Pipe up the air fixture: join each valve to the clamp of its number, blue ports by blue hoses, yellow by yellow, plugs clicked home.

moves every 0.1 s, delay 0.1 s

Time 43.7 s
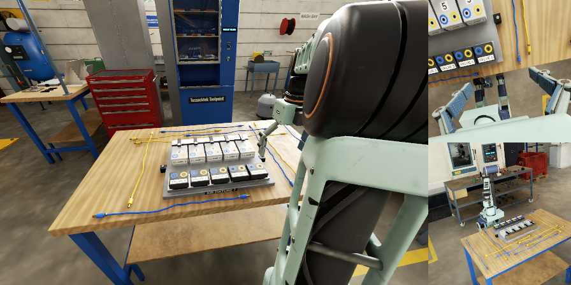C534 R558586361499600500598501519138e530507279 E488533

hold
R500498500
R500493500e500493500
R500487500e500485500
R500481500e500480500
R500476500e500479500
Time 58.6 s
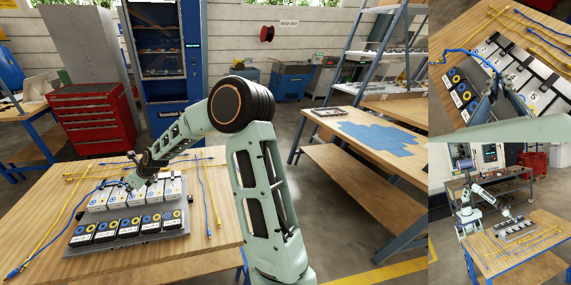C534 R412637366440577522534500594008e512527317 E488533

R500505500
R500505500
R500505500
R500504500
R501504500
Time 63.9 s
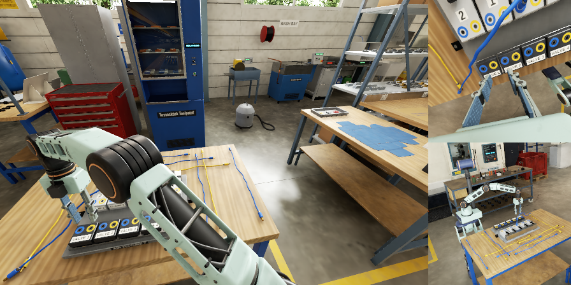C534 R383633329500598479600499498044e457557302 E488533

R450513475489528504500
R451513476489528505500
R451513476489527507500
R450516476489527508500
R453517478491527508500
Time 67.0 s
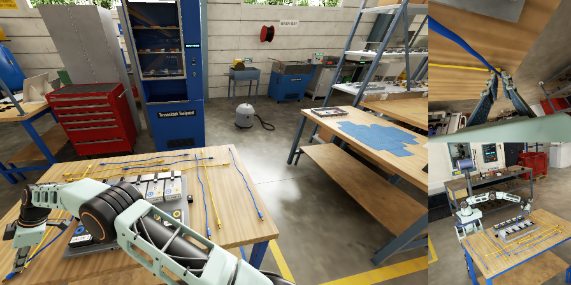C534 R338658308455583467560501420012e448576300 E488533

R498506495
hold
hold
R502504498500500499494
R502504498500500499494
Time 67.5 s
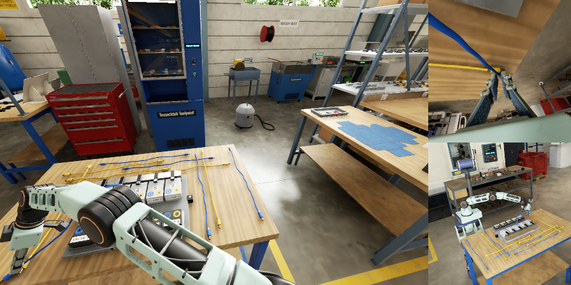C534 R337659307455583467560501420012e447578299 E488533

R501504498500499499494
hold
hold
hold
hold
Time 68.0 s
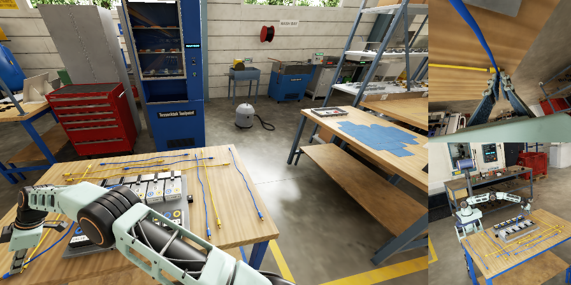C534 R337659306455583467560501420005e447578299 E488533

hold
hold
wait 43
R502496500
R504487501500498499500
R515477505502492498490
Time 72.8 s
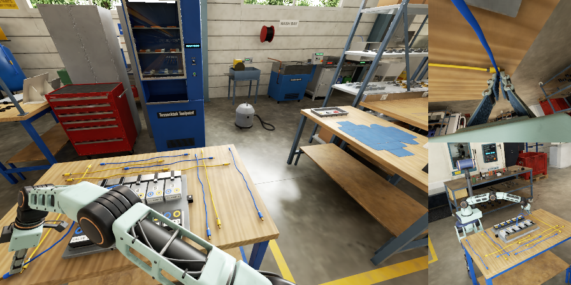C534 R338658306456583466561500421005e448576299 E488533

R528473511504484495500
R539474515505477494500
R544478516507473493500
R546481516508472494500
R547483517508472495500
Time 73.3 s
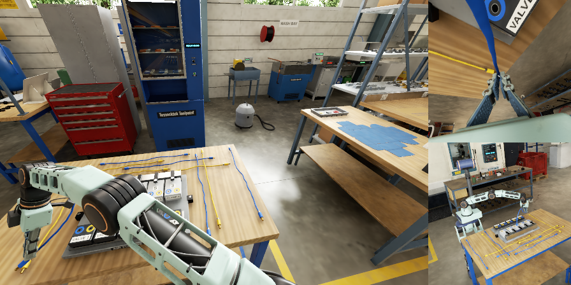C534 R356645313476590463585501448005e452570302 E488533

R547485517508472495500
R547486517509472496500
R546486517510472497500
R546486518510472498500
R546487519510471499500
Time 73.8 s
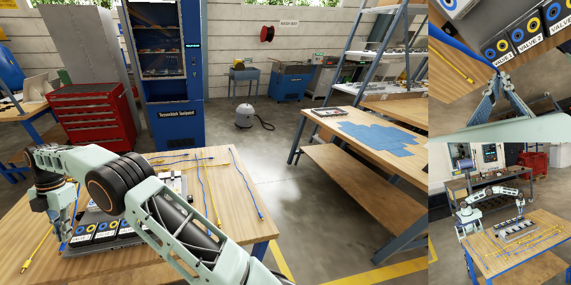C534 R378638321496595470600501492005e458557303 E488533

R544487519509472500500
R543487520509472502500
R543488522510472503500
R540489522510473504500
R538489521509473505500
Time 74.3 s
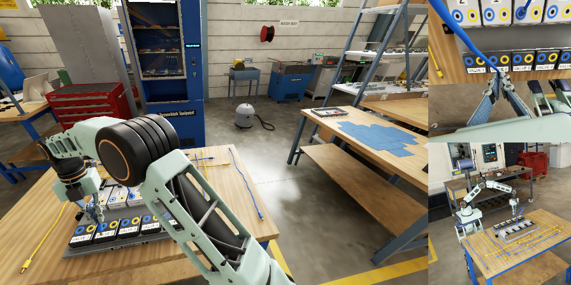C534 R405631333503600492587501548005e477531299 E488533

R535490520509474506500
R532491519509474508500
R529493515509475510500
R527494513508475512500
R524495508507476513500
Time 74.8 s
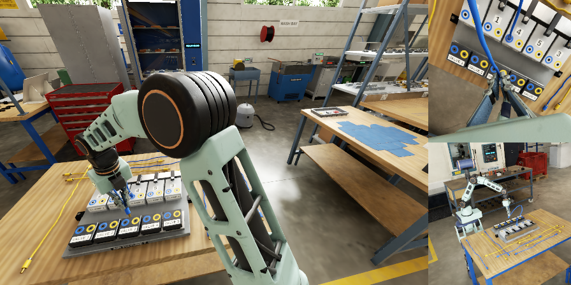C534 R421627342490599507558500582005e495519295 E488533

R522497506506476515500
R520499503505478516500
R518500502504479515500
R516502501502480515500
R515505500501480516500e542509527
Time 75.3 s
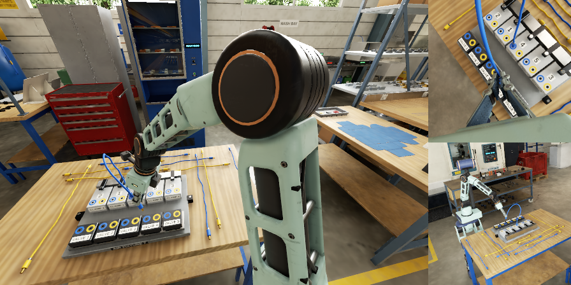C534 R434626344457590507515500599005e520512294 E488533

R513508500500480516500e546517538
R510512500499481516500
R505515499499485513500
R500516499499492508500
R498513498
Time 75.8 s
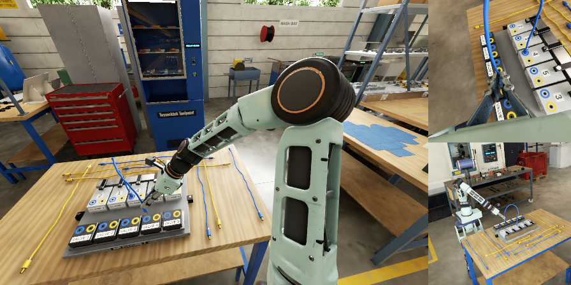C534 R438631343434575489483500599005e540525314 E488533

R499507499
R500502500
hold
hold
R501501500
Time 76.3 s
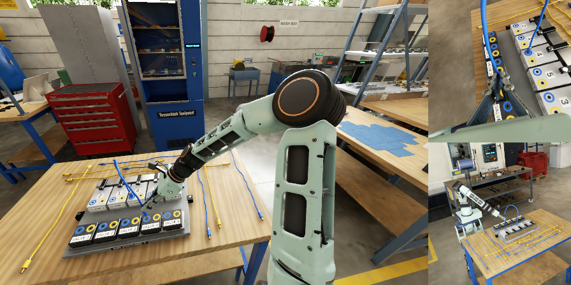C534 R438634343434574488482500598005e540526316 E488533

hold
R500500500
hold
hold
R500500500501499501500
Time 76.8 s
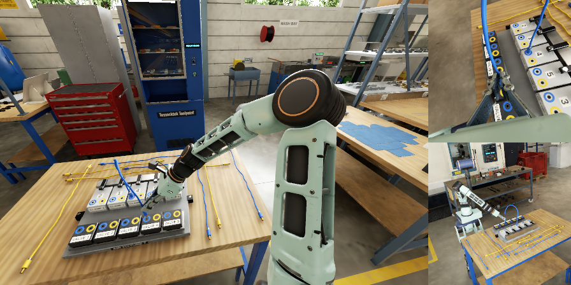C534 R438634343434574488482500598005e540526316 E488533

R500502499502499503500
R500504499503500504500
R500505498504500505500
R500504498504501505500
R500502499503501503500
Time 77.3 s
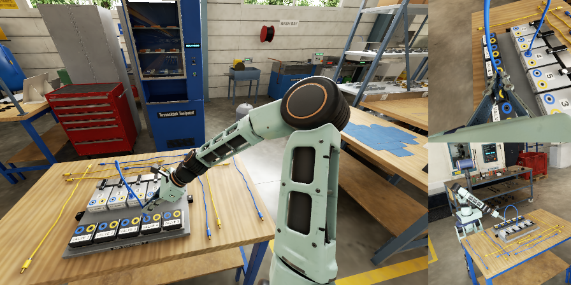C534 R438636342429570492482493598005e547530319 E488533

R500500499501500501500
R499500500
hold
hold
hold
R500502500
